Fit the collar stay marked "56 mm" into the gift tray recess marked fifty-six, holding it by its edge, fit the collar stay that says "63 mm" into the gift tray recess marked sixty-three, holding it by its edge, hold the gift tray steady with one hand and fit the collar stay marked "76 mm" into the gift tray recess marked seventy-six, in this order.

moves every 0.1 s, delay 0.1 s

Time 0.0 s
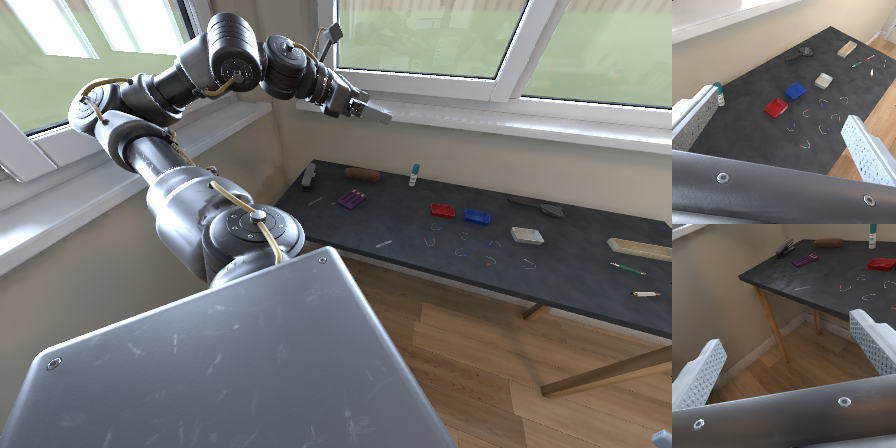C544 R602587262445522581583504555110e616599155 L524543387588539529529507404110e407538352

hold
L500504502500499501500
L499512505499498503500
L498525510498495505500
L496538515496493508500
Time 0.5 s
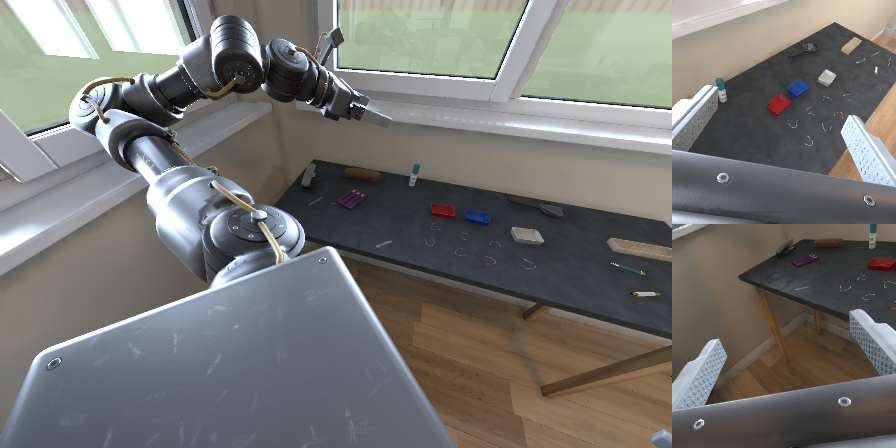C544 R602587262445522581583504555110e616599155 L524547388586541530530507405110e407538352

L495548519495491510500
L495553521494490511497
L495554521494490511500
L494554522494489511500
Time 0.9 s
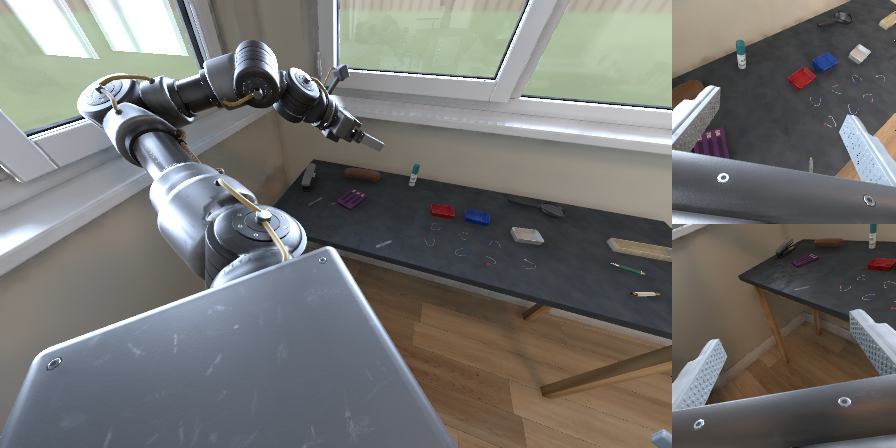C544 R602587262445522581583504555110e616599155 L523566396575554537541505409107e410537355

L494554521493489511500
L494554521493490511500
L494553520493490511500
L494553520492490510497
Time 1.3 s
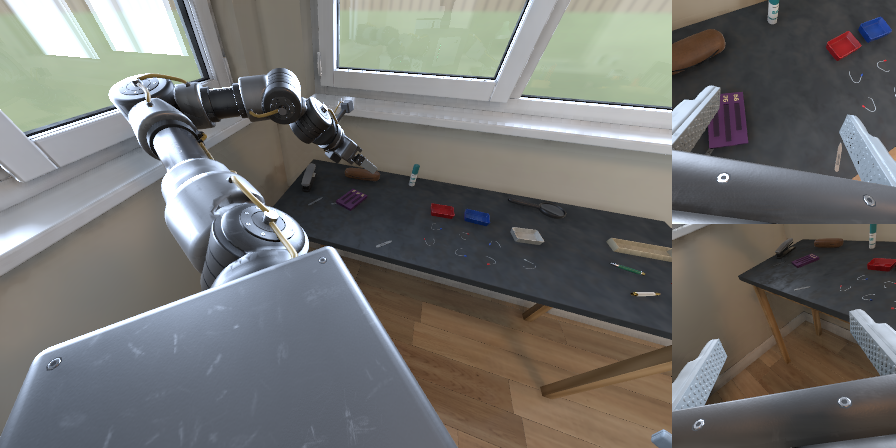C544 R602587262445522581583504555110e616599155 L520588404560569541553503415107e417537362

L494553520492490510500
L494553520492490509500
L495552519492490509500
L495552519491490509500
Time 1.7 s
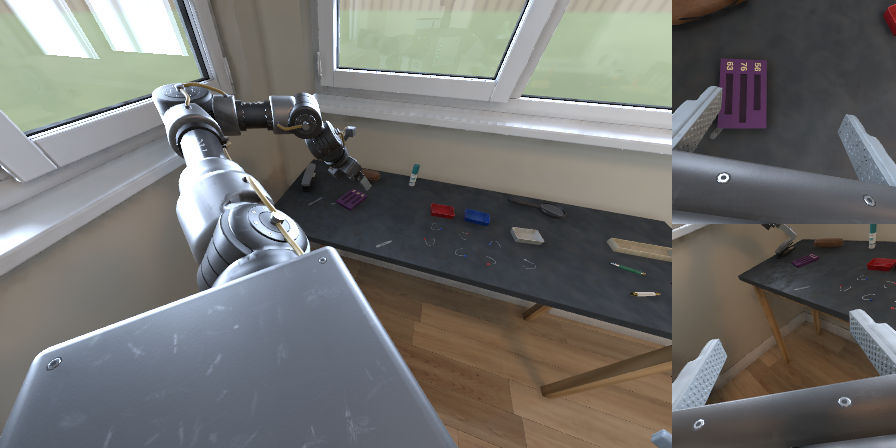C544 R602587262445522581583504555110e616599155 L518610413545580539564502423104e427542370

L494547522491490508500
L493540525491490508500
L494529525493492507500
L496516520495495504500
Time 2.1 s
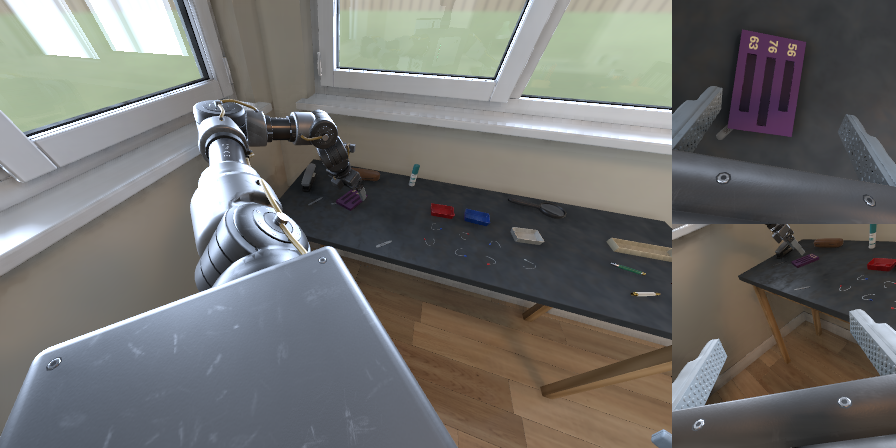C545 R602587262445522581583504555110e616599155 L515628422530590533574500433104e437551376

L498506513497497502500
hold
L500499501
hold
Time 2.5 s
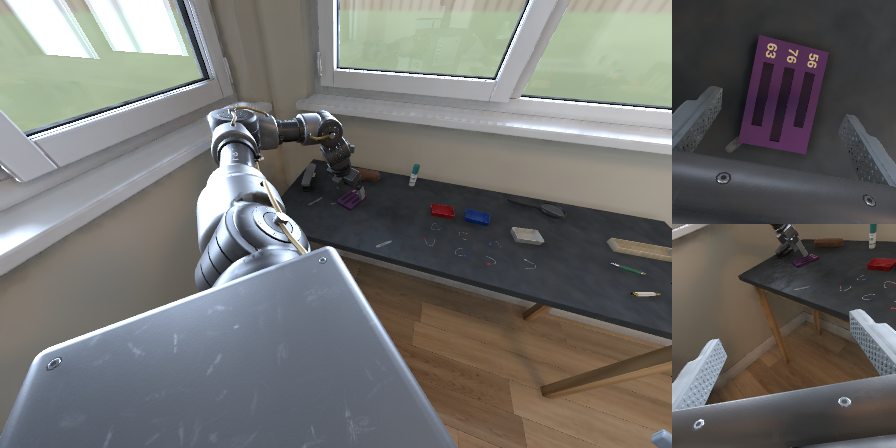C544 R602587262445522581583504555110e616599155 L514631427526591531576500435104e443556379

hold
L501503501500500500493
L502507503500500500487
L504513504
L505516506501500501497
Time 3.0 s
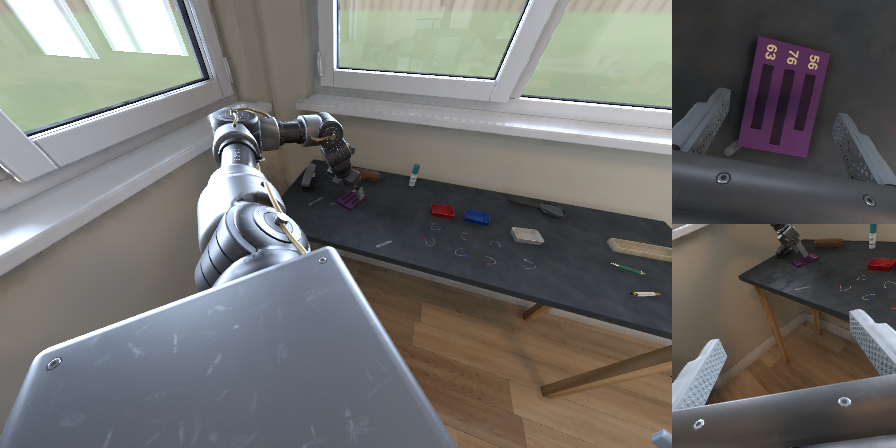C544 R602587262445522581583504555110e616599155 L515633427526591531576500435091e443556379

L505518505
L504516503
L501512501
L500507500
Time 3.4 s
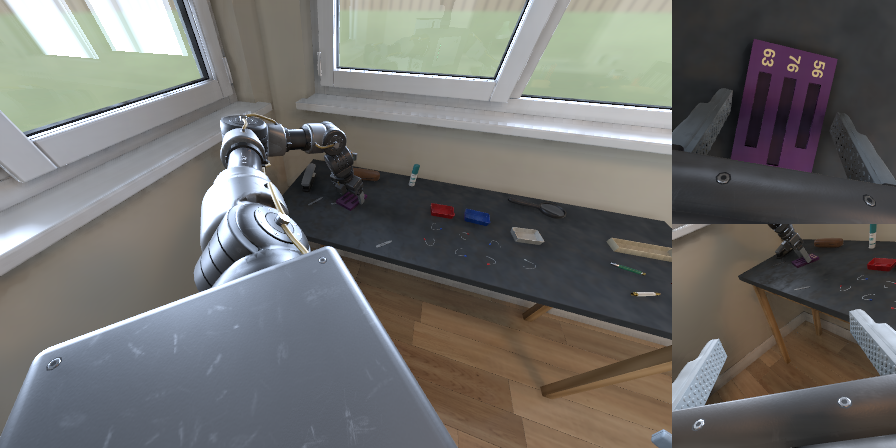C545 R602587262445522581583504555110e616599155 L517640429525592531576501435088e446560380

L500503500
L500501500
hold
L500500500500500500478
hold
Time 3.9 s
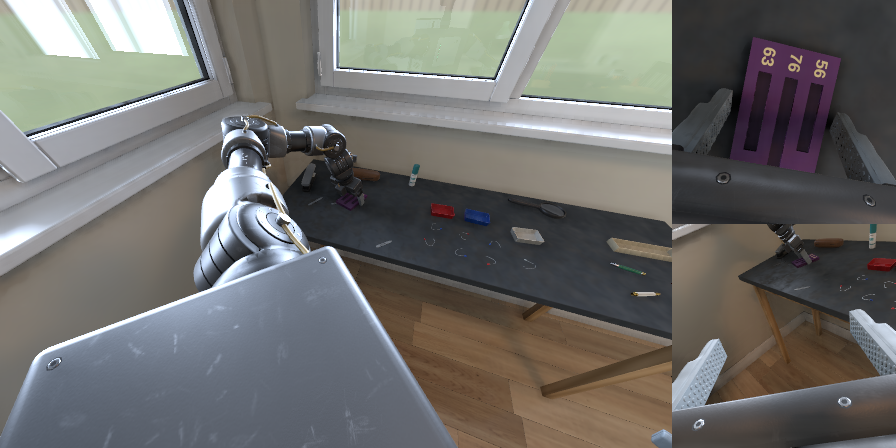C544 R602587262445522581583504555110e616599155 L517641429525591531576501435088e447560380

hold
hold
hold
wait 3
L500497499
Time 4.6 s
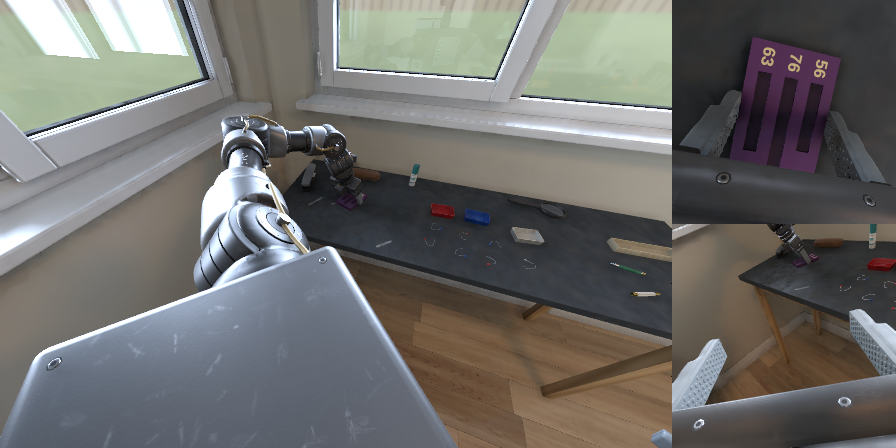C544 R602587262445522581583504555110e616599155 L517641429525591531576501435074e447560380

L501494498
L504490494500499500500
L508487487500498500500
L515486477500496499500
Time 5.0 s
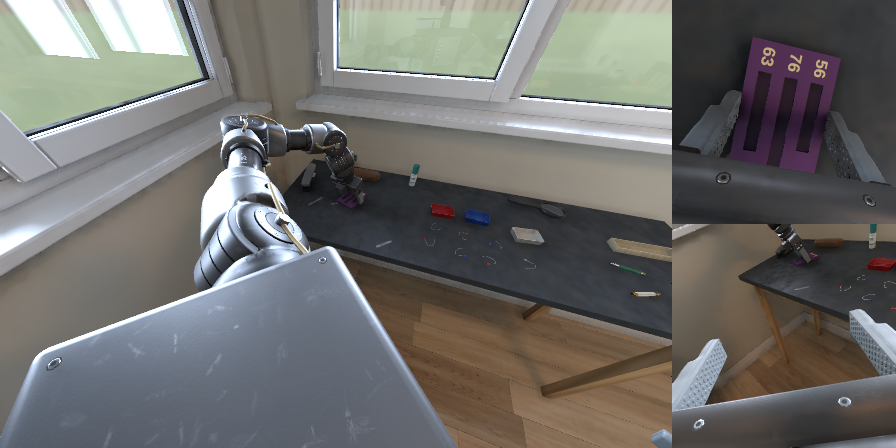C545 R602587262445522581583504555110e616599155 L518639427525591532577501436074e447560380

L520488469500494499500
L525492462500493500500
L527495459500492500500e525511506
L529499456499492500500e531513507
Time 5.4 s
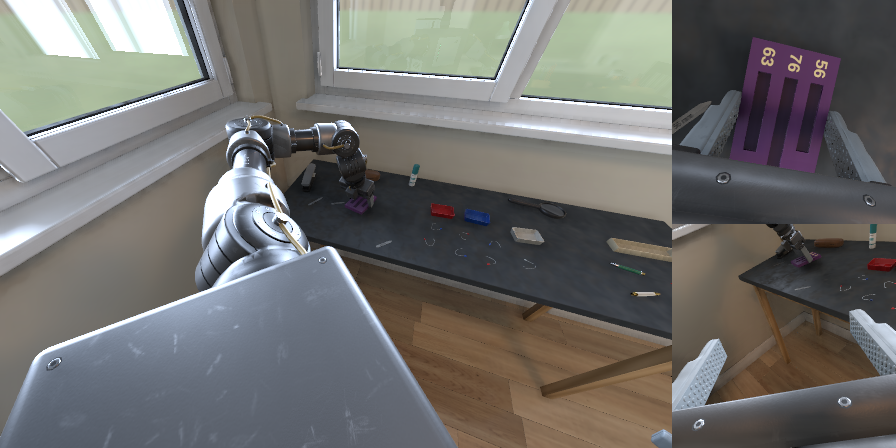C544 R602587262445522581583504555110e616599155 L526634415523591534582500443074e450561381

L529500456499492500500e537512507
L526500459499493501500e542508506
L525500462500493501500e543493507
L524500463500493500500e545479506
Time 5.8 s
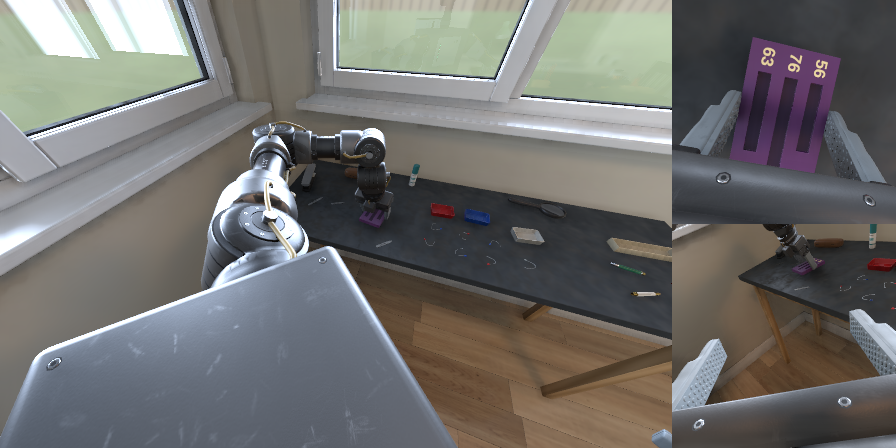C545 R602586262445522581583504555110e616599155 L537634398519591536588500452074e463566384

L526500460500493500500e554473503
L526500458499492500500e560471499
Re500500500 L527501457500492501500e567471494
L525502459500492501500e566473488
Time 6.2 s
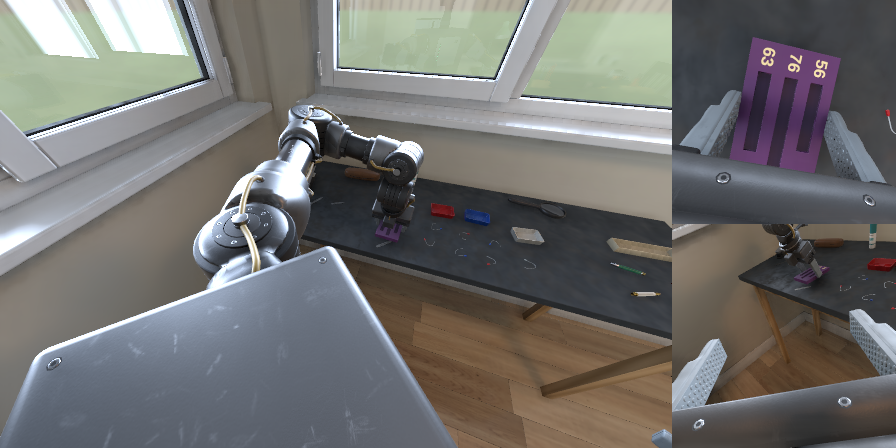C544 R602586262445522581583504555110e616599155 L548634381516591537592499462074e485556385

L524505461500493500500e563478484
L519508468499494500500e553484482
L515510475499495500500e541489484
L510511482e531494486
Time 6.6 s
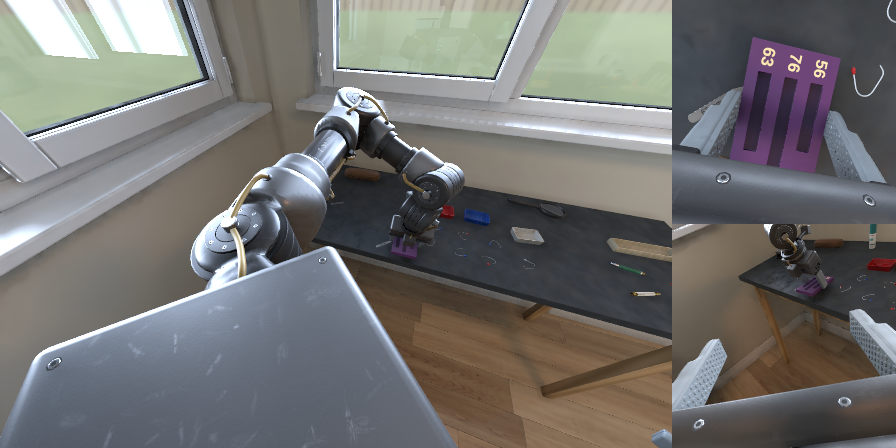C544 R602587262445522581583504555110e616599155 L557637367512591539595500470074e509547379

L507511488500498500500e523496489
L504508494e514497493
L502505498e507496496
L500503500e503497498
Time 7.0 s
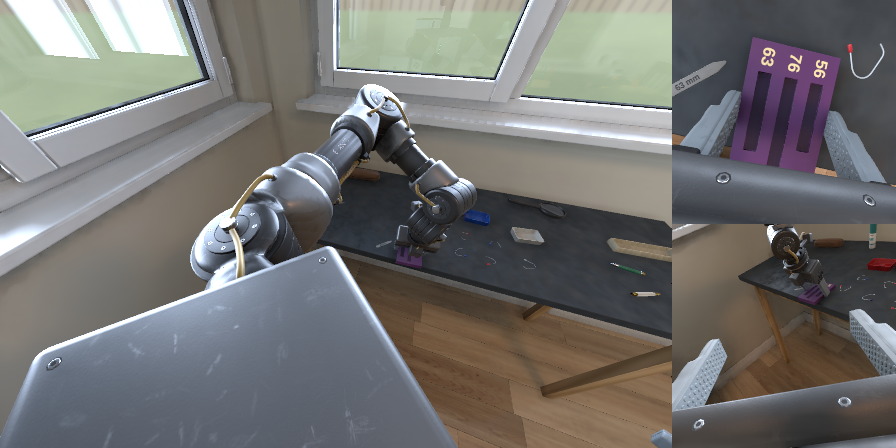C544 R602587262445522581583504555110e616599155 L559641363511591539596500473074e520545375

hold
hold
hold
hold
L500500499499500500516
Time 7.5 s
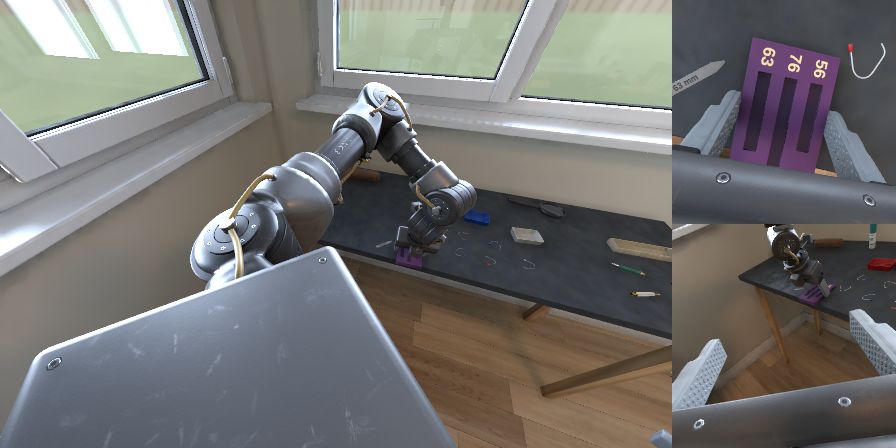C544 R602587262445522581583504555110e616599155 L559642363511591540596500473074e521544374

hold
hold
hold
hold
hold
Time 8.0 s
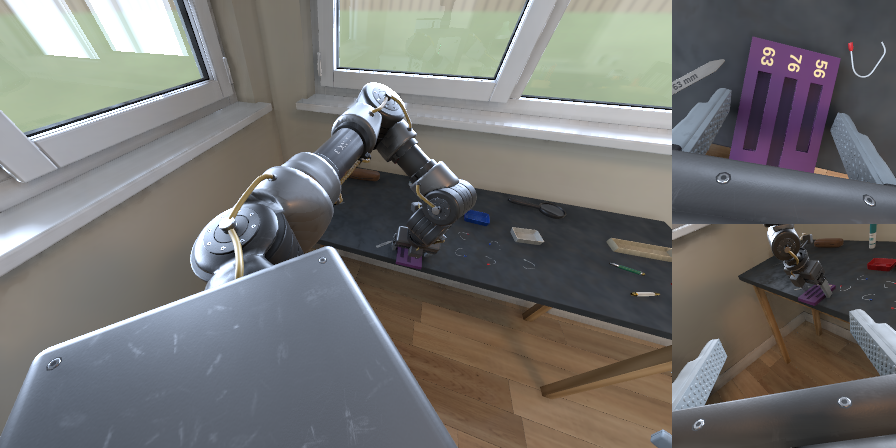C544 R602587262445522581583504555110e616599155 L559642363511591539596500473090e520544374

L500499500500500500507
L499496499
L499490498500500500504
L499484497e500481497
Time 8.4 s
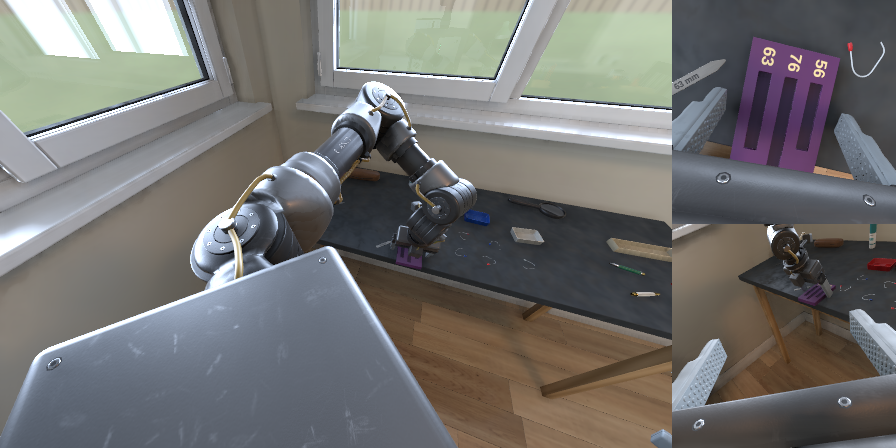C545 R602587262445522581583504555110e616599155 L559641363511591539596500473101e520544374

L499483498e503477494
L499486497
L500491498
hold
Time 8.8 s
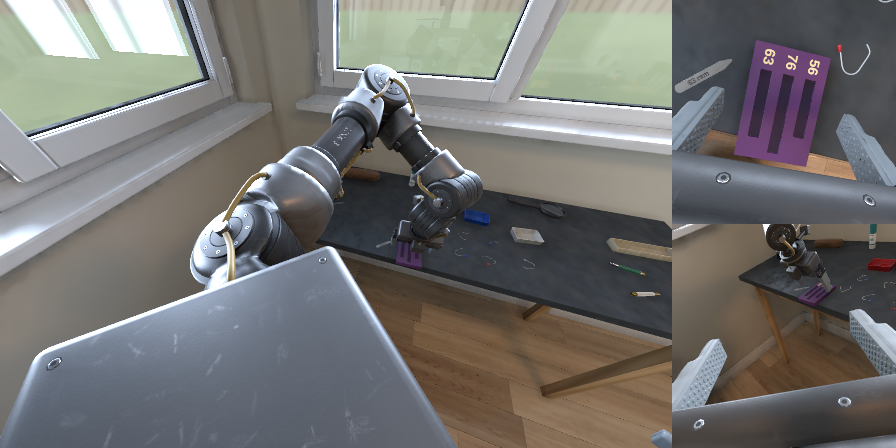C544 R602587262445522581583504555110e616599155 L559635362511591539596500473101e521537373

hold
hold
hold
L495497505500502500494
L490493511500506500488
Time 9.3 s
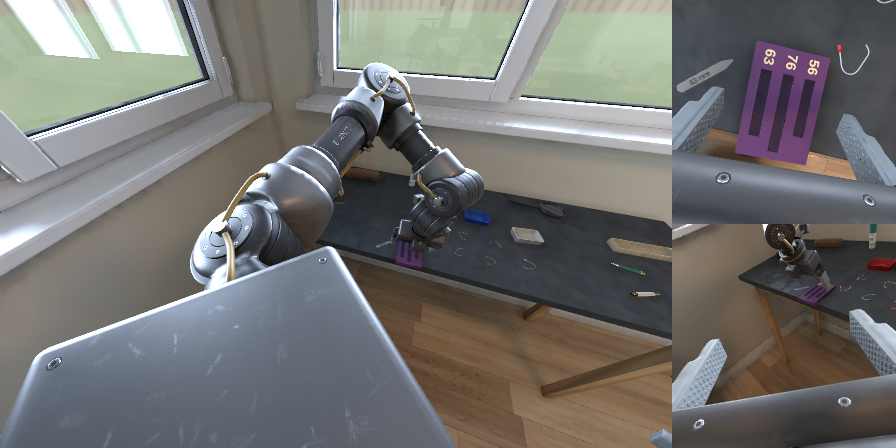C544 R602587262445522581583504555110e616599155 L559634362511591539596500473101e521536373

L481489521500511499500
L473488530500515500494
L467490536500517500500
L465494539500518500494
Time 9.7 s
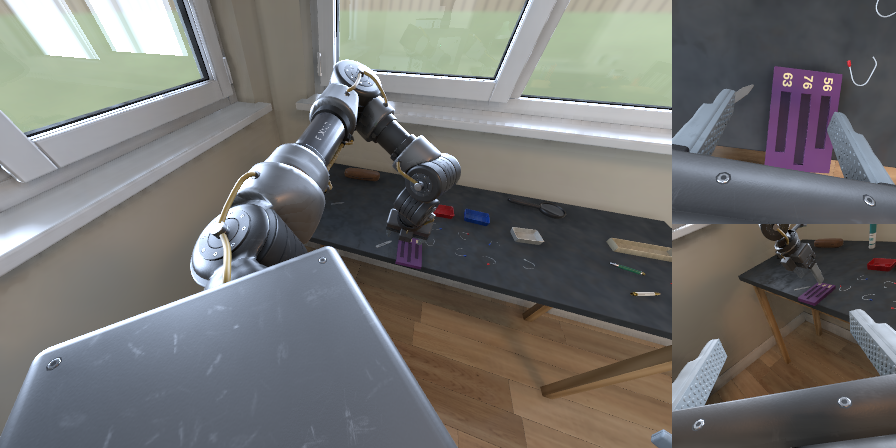C544 R602587262445522581583504555110e616599155 L552630369516591537592500460083e504536379

L465497539500519500500
L464499539500519500494
L463500540500519500500
L463500540500519500494
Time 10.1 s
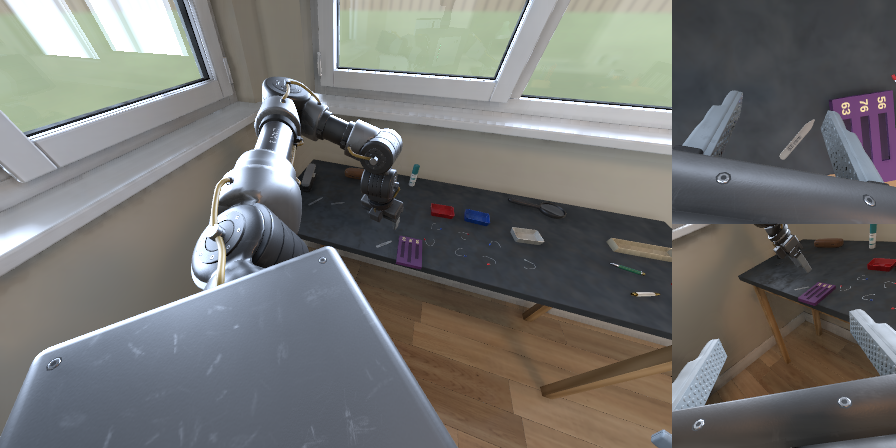C545 R602587262445522581583504555110e616599155 L538629385525592531578500438071e468544384

L464500540501519500500
L464500539501520500494
L463500539500520500500
L463499539500519500494
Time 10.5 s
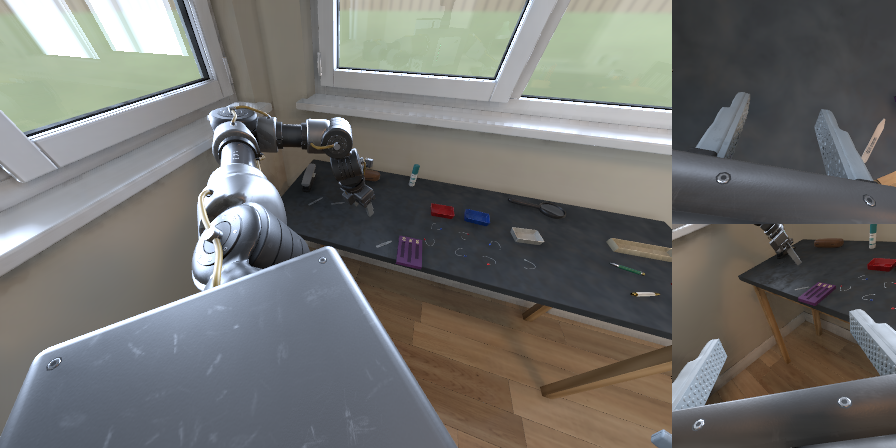C544 R602587262445522581583504555110e616599155 L523629401532592523559500419059e441556378

L464501539501519500500
L467504536501519500497
L472508530501518500500
L477512524500517500500
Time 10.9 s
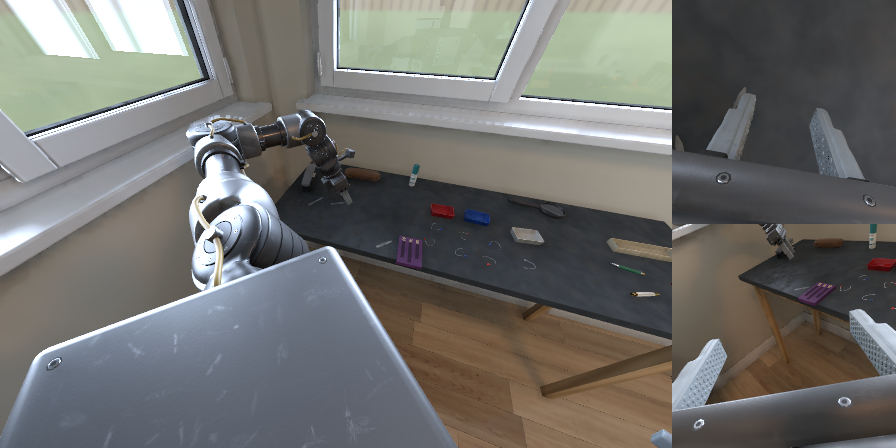C544 R602587262445522581583504555110e616599155 L509629416538592514536499407050e432561373

L485511516501513500500
L490509510501509500500
hold
hold
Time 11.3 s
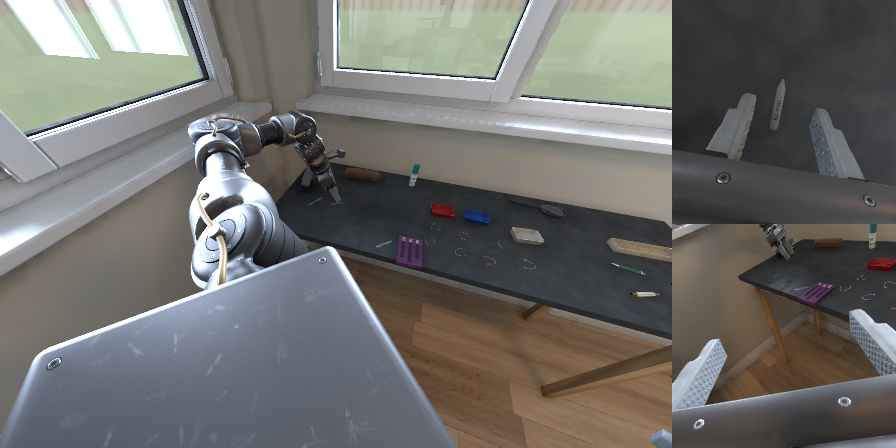C545 R602587262445522581583504555110e616599155 L501634423540591507517500402050e433560374

hold
L500500500
hold
L501502500500500500481
L502504500
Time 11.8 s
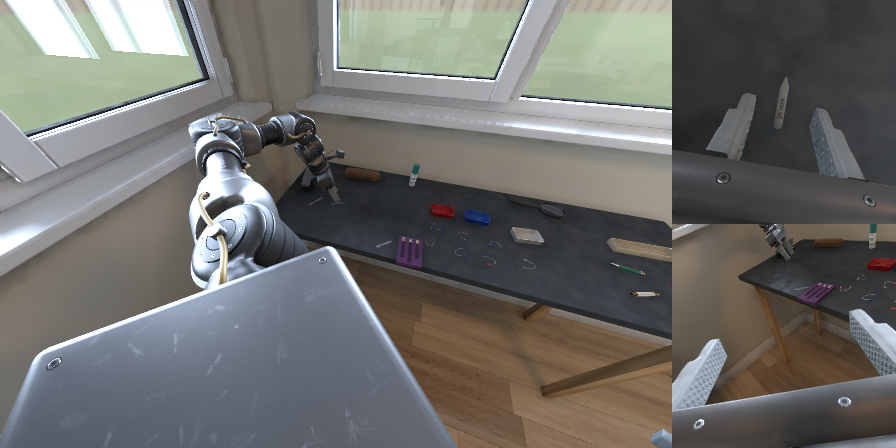C544 R602587262445522581583504555110e616599155 L501634424540591507516500401050e433560374

L504509500500499501473
L506514501500498501500
L506516501500498501496
L504515501500498500500
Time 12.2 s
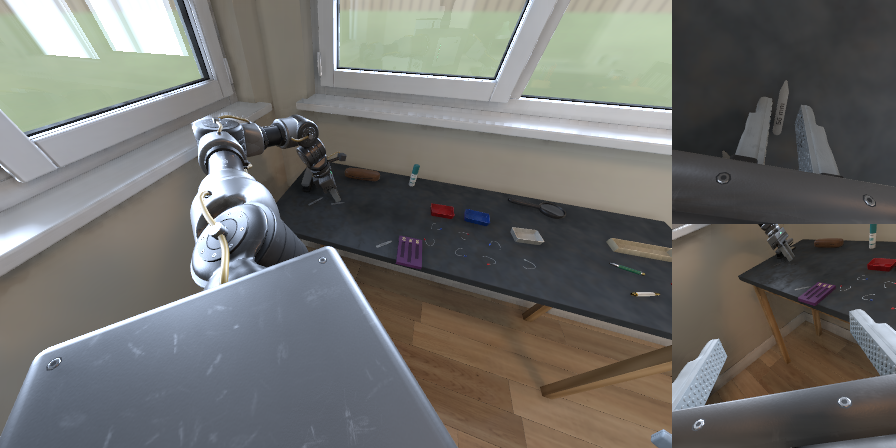C544 R602587262445522581583504555110e616599155 L503638424539592507518500402023e435559375

L503511501
L501507500
L501503500500500500500
hold
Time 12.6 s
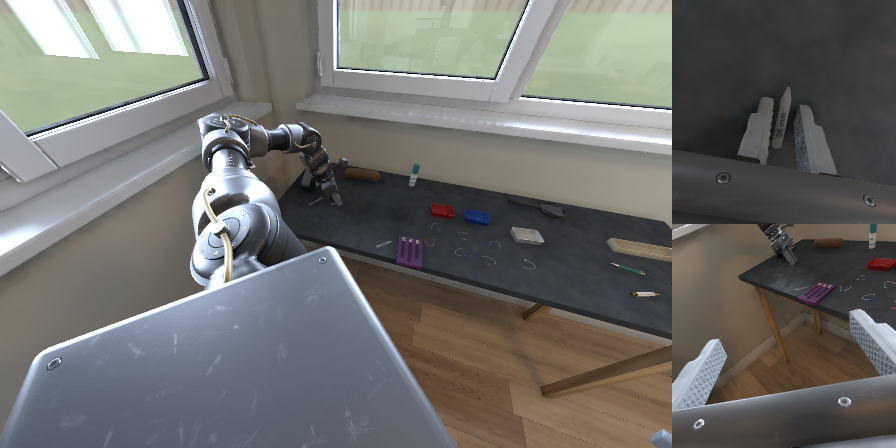C544 R602587262445522581583504555110e616599155 L504642425539592508519500402021e437559376

L500503500
hold
hold
L500503500500500500480
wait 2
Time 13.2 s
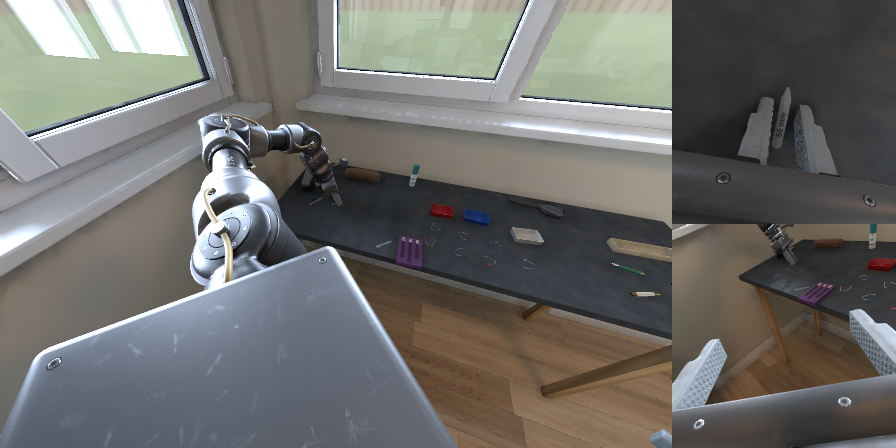C544 R602587262445522581583504555110e616599155 L504642425539592508519500402021e437559376

hold
hold
hold
L499500500
L499496500
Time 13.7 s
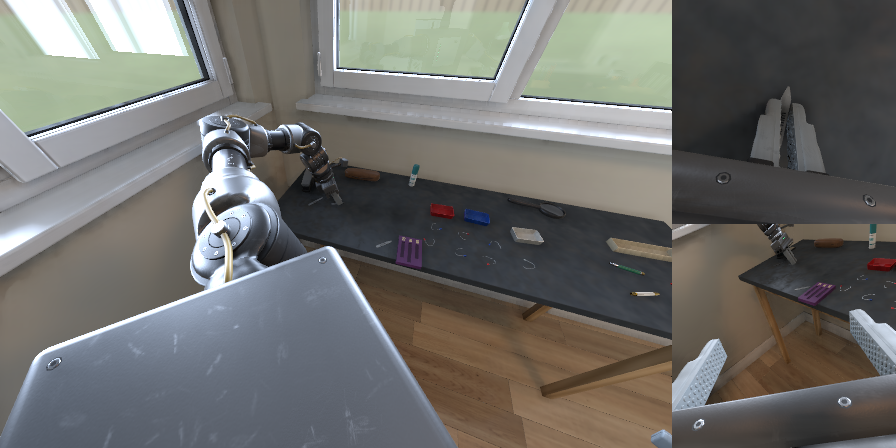C544 R602587262445522581583504555110e616599155 L504642425539592508519500402008e437559376

L503488497500498500500
L509478491500496500500
L517473483500492500500
L525474475500487500500
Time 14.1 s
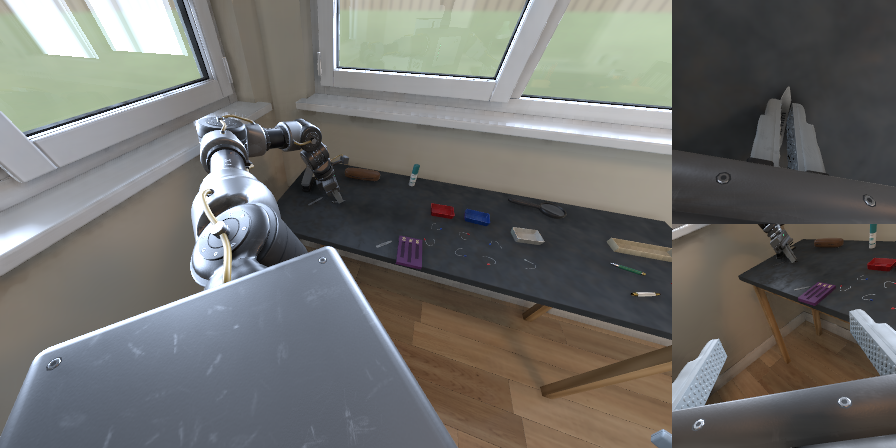C545 R602587262445522581583504555110e616599155 L505638423539592509522500402008e435559375

L533480468500484500500
L537487464499483500500
L539494461499482500500
L539498461499482500500
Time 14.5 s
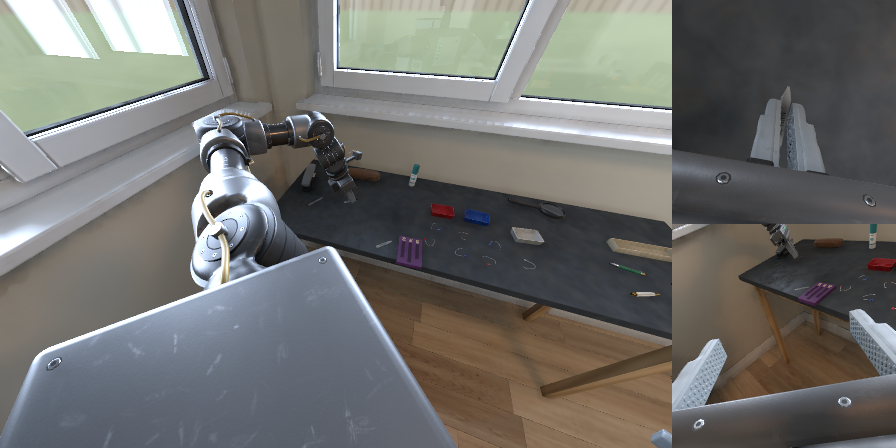C544 R602587262445522581583504555110e616599155 L518629411536592517542500409008e437558376

L540500459500482500500
L540500460500482500500
L540500459499482500500e564479514
L540500459499482500500e573476510
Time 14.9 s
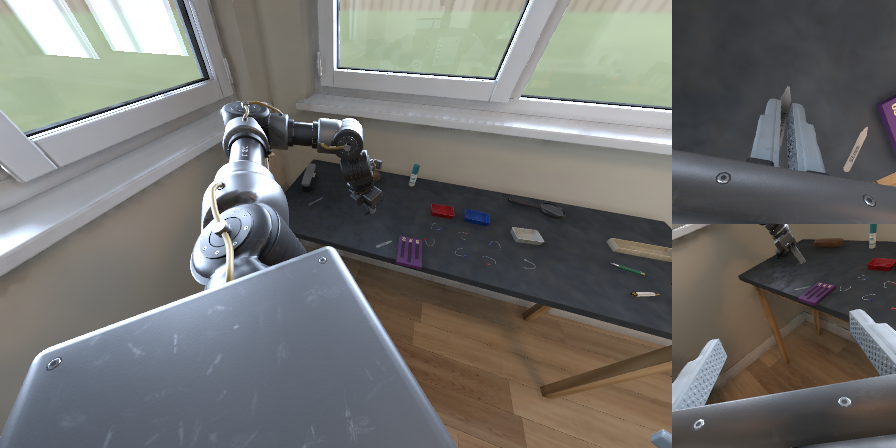C544 R602587262445522581583504555110e616599155 L534629395531592525563500422008e453552382

L540499460500482500500
L539500459500482500500
L538501460500482500500
L535503462499481500500e585479480
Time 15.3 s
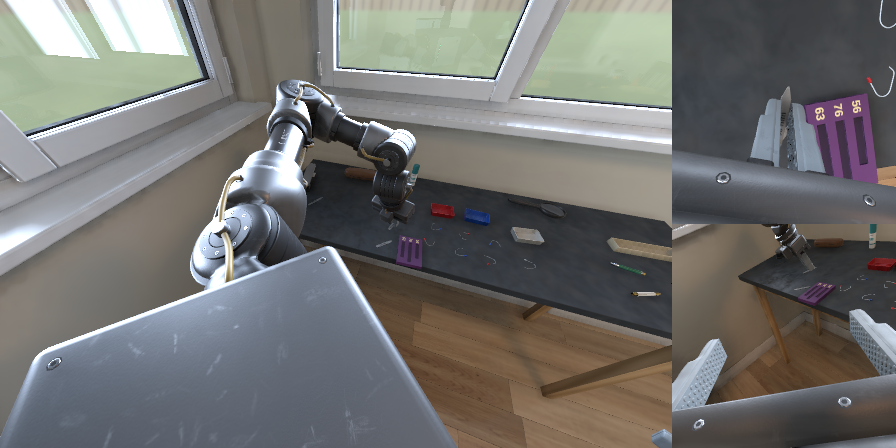C544 R602586262445522581583504555110e616599155 L550629379524592532580500440008e484543384

L530506468499482500500e574482476
L524509475500483500500e560488476
L516511482500485500500e547495478
L510508489500489500500e531496484
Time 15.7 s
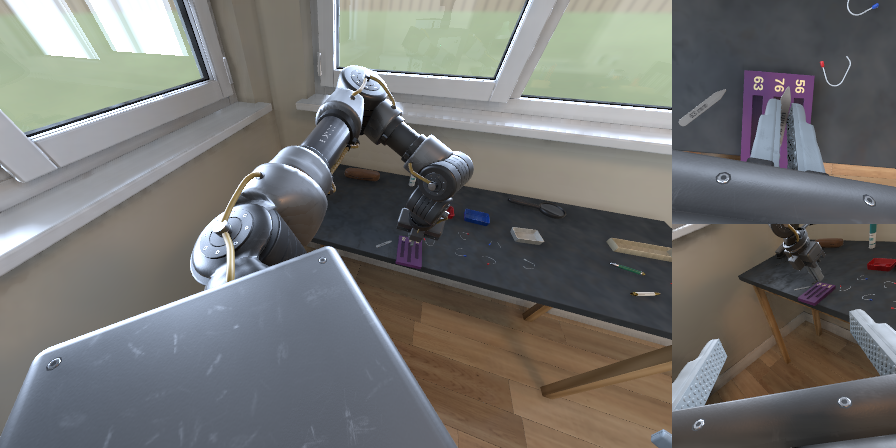C544 R602587262445522581583504555110e616599155 L562631366515592537592500462008e514537376

L505505494500494500500e516497491
Le506498496
hold
hold
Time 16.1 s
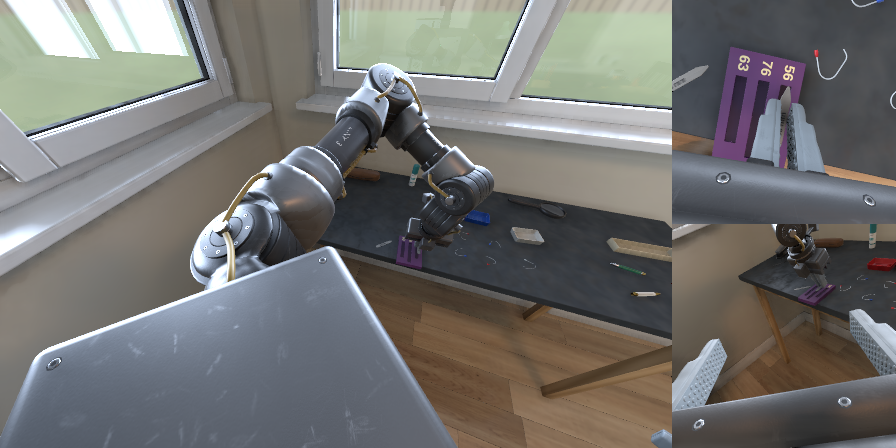C544 R602587262445522581583504555110e616599155 L565634363511592538596500472008e523536371

hold
L500502500
L500506500500499500500
L500510500
L500512500
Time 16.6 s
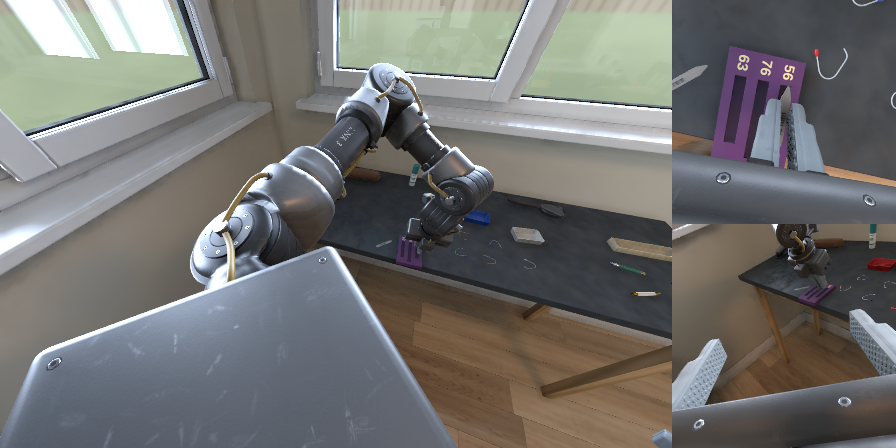C544 R602586262445522581583504555110e616599155 L565635363511592538596500472008e523536371

L499510500
L499505500
L500502500
hold
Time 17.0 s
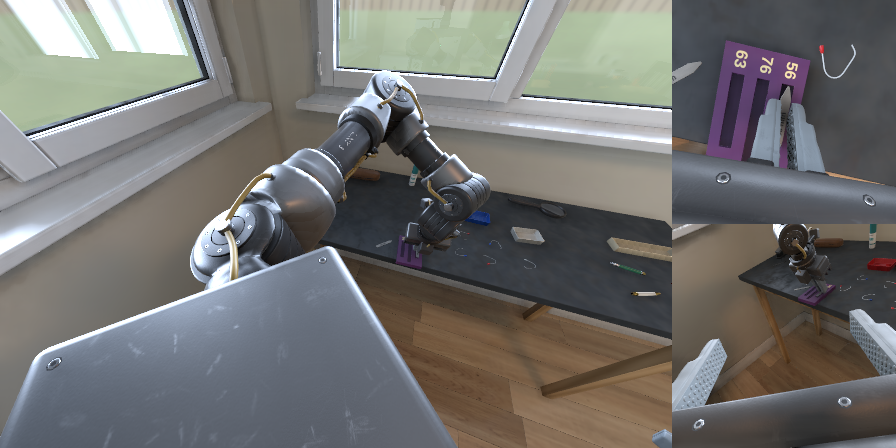C545 R602586262445522581583504555110e616599155 L565638363511592538596500472008e524539371

L500500500
hold
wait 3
L499501500500501500500
hold
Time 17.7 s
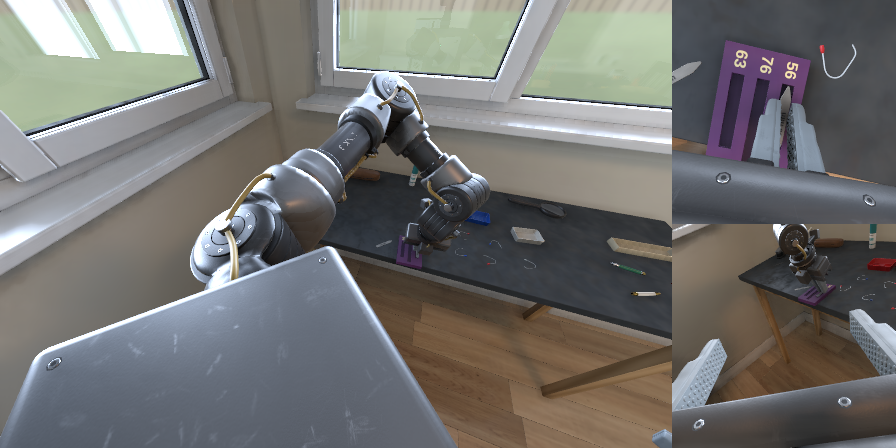C544 R602586262445522581583504555110e616599155 L565638363511592538596500472008e524539371

hold
hold
L500500500500500500510
L500500500500500500508
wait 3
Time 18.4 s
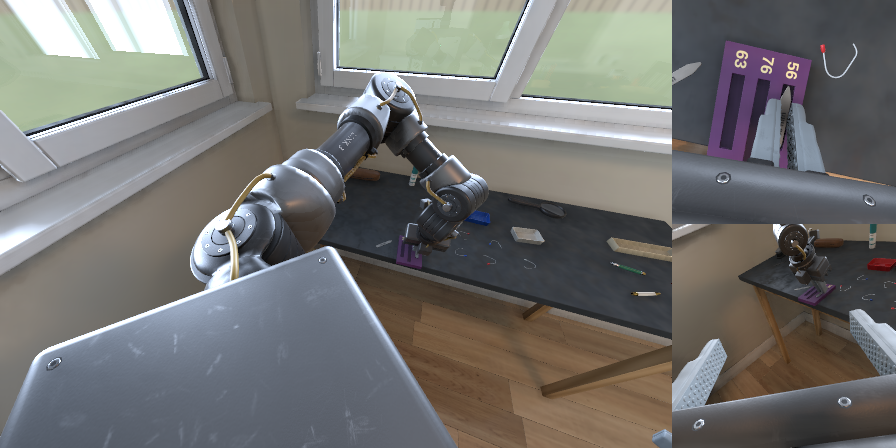C544 R602586262445522581583504555110e616599155 L565639363511592538596500472008e524539371

hold
L500498500500500500509
L500494499
L499489498500500500514
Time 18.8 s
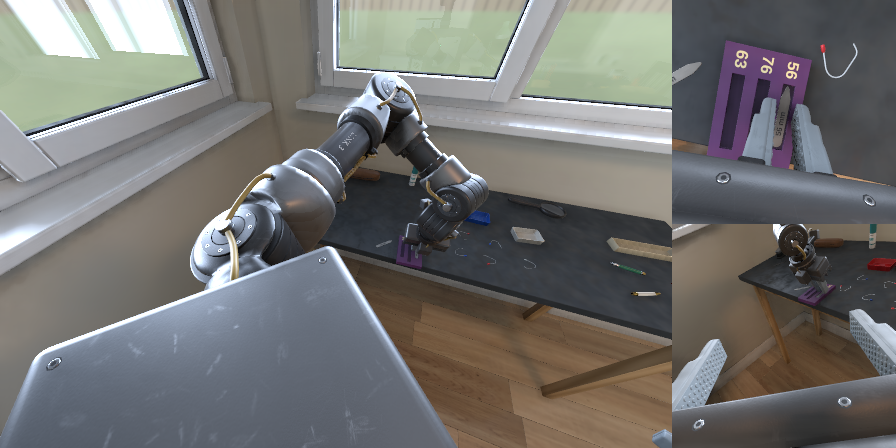C544 R602586262445522581583504555110e616599155 L565639363511592538596500472016e524539371

L499484497
L499483497
L499487497
L499492498
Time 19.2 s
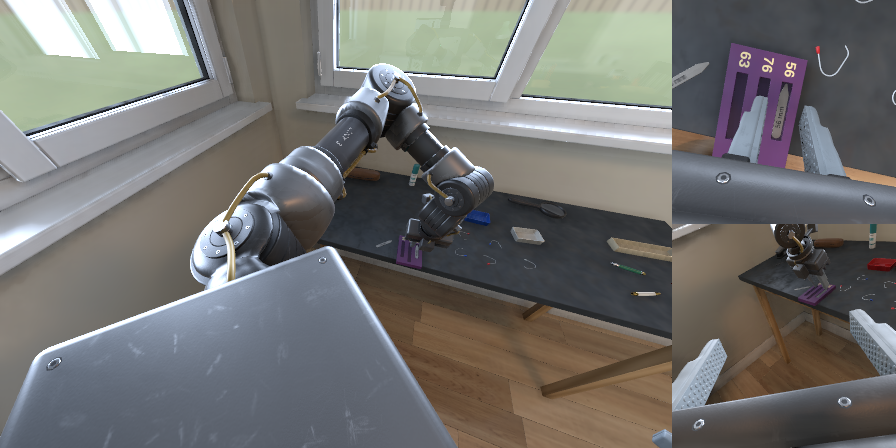C544 R602586262445522581583504555110e616599155 L565633362511592538596500472030e523536371

hold
hold
hold
L497499501500503500503
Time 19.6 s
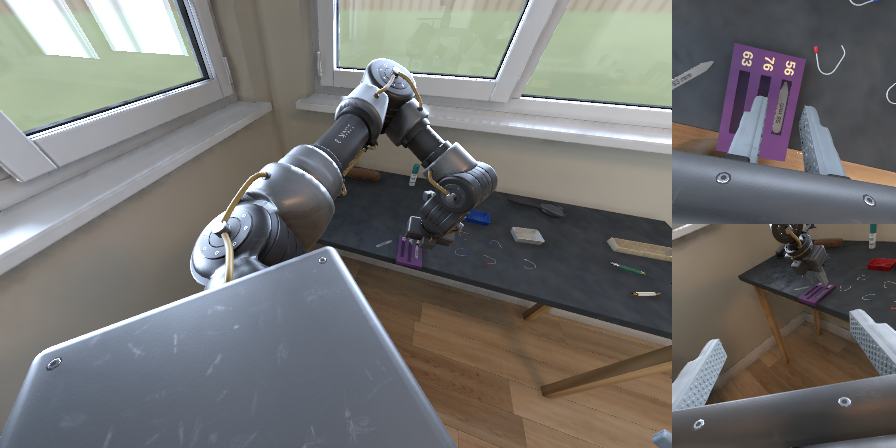C544 R602586262445522581583504555110e616599155 L564631361511592538596500472030e523534371

L494498503500506500506
L487495506499510500500
L482494508499514500508
L479494509499517500500
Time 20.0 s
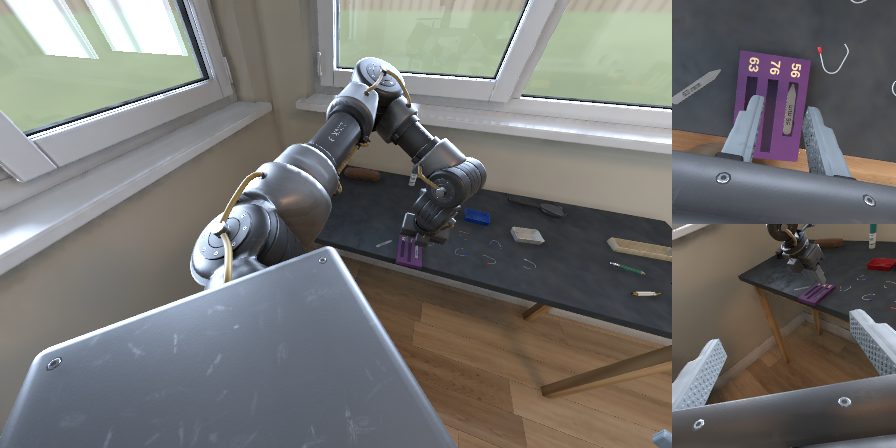C544 R602586262445522581583504555110e616599155 L561630363515592536593500462040e518534374

L478496510499518500503e454502517
L477498510500518500500
L477499509500518500503
L478502508499518501500
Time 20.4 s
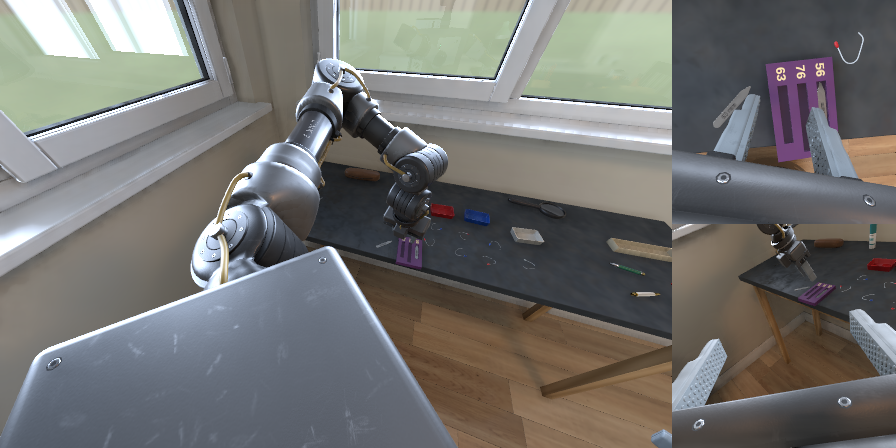C544 R602587262445522581583504555110e616599155 L552629367523592531580500440046e500535380

L480503508499519501503
L483506507500519500500
L485508505500518500500e456524504
L487509504500517500500e461521501
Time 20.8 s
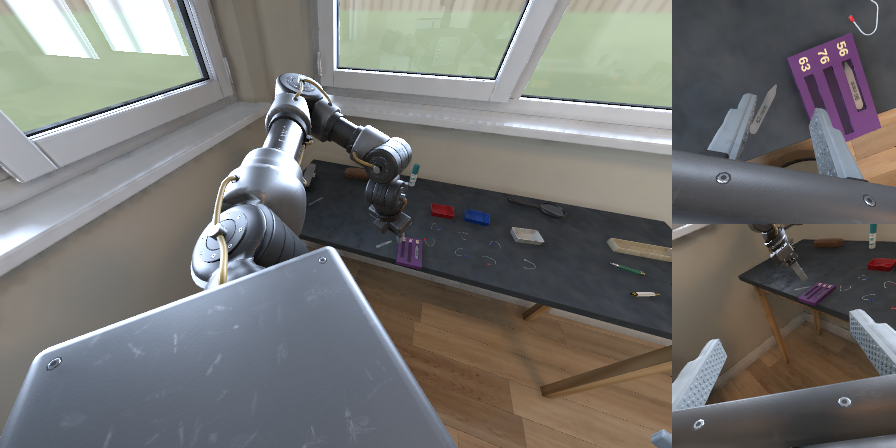C544 R602587262445522581583504555110e616599155 L544631369530593523562500421049e479541384

L488509504499516501500
L492507503499513501500
L495504502500509500500
hold
